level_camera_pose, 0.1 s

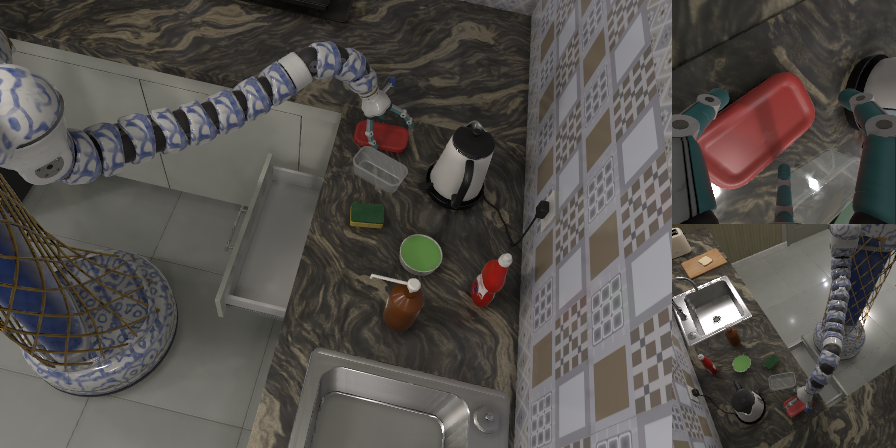R 285 1308 1166, 51 85 -11, 23 -27 -94, 128, tips 0 -73 146, 62 36 147, -62 36 147. Camera 2254, 8 85 52, 100 -9 0
R571827541551585489523473406128t500500500i500500500m500500500

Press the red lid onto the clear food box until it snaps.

R573832541552585489523474406129
